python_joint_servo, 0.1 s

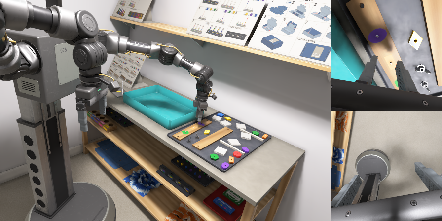R joints 135 38 -119 128 -69 27 169, 420 -261 350, 0 0 -100, 13 -99 0, 110. L joints 86 31 -119 41 -66 21 -45, 635 457 78, -1 0 -100, 49 -87 0, 38. Torso joints 789. Base. Camera 852 -815 733, -29 85 -44, 93 36 9
right.servo_j([2.353, 0.660, -2.074, 2.238, -1.207, 0.474, 2.950])
right.gripper.move(0.110)
left.servo_j([1.506, 0.535, -2.082, 0.722, -1.155, 0.360, -0.781])
left.gripper.move(0.038)
torso.move(0.789)
base.move(0.000, 0.000, 0.000)

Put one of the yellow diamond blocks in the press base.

right.servo_j([2.353, 0.662, -2.075, 2.238, -1.207, 0.474, 2.948])
left.servo_j([1.469, 0.526, -2.081, 0.698, -1.123, 0.356, -0.782])
